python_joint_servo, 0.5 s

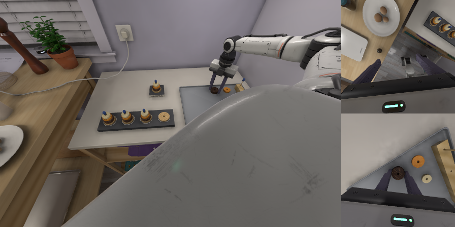R joints 64 88 -81 77 93 -73 66, 357 -627 22, 0 0 -100, -98 -22 0, 46. L joints 132 47 -110 99 119 -98 49, 428 241 317, 0 0 -100, 0 -100 0, 128. Torso joints 335. Base. Head -42 53. Camera 125 -50 516, 45 -40 -80, -67 -74 0
right.servo_j([1.116, 1.529, -1.418, 1.335, 1.627, -1.275, 1.146])
right.gripper.move(0.046)
left.servo_j([2.306, 0.820, -1.915, 1.733, 2.084, -1.705, 0.863])
left.gripper.move(0.128)
torso.move(0.335)
base.move(0.000, 0.000, 0.000)
head.move(-0.733, 0.925)

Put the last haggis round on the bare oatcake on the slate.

right.servo_j([1.168, 1.573, -1.338, 1.539, 1.580, -1.403, 1.316])
right.gripper.move(0.044)
head.move(-0.731, 0.925)
